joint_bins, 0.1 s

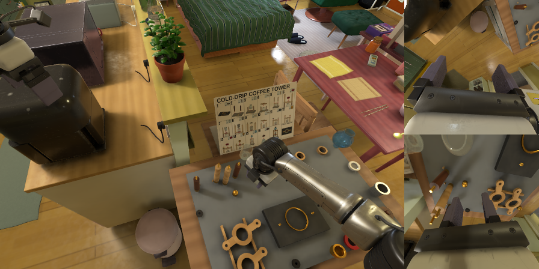R joints 74 8 -99 69 -102 74 -93, 563 8 190, 0 0 -100, -39 -92 0, 40. L joints 22 112 -8 115 115 -94 21, 332 498 570, 0 0 -100, 0 -100 0, 94. Torso joints 750. Base. Head 29 54. Camera 223 36 849, 51 29 -81, 49 -87 0

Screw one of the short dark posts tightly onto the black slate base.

128 127 128 127 128 128 128 109 128 128 128 127 128 128 128 255 128 138 117 138 128 128
